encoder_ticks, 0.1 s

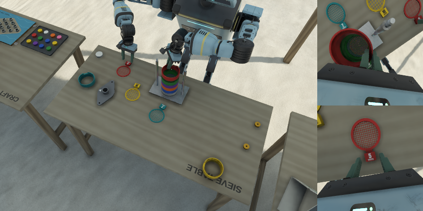R joints 130 90 -115 134 69 -69 46, 389 -394 46, 26 0 -97, 2 -100 0, 53. L joints 137 7 -95 102 95 -74 46, 440 -81 188, 18 -19 -97, -76 -66 -1, 9. Torso joints 366. Base. Camera 1297 247 1241, -48 -22 -85, -42 91 1
3531,3072,738,3567,2829,1266,2577,53,3608,2133,966,3211,3129,1211,2573,9,366,0,0,2048

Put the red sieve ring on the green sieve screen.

3501,3062,722,3557,2796,1302,2591,53,3600,2133,960,3215,3118,1217,2578,0,366,0,0,2048
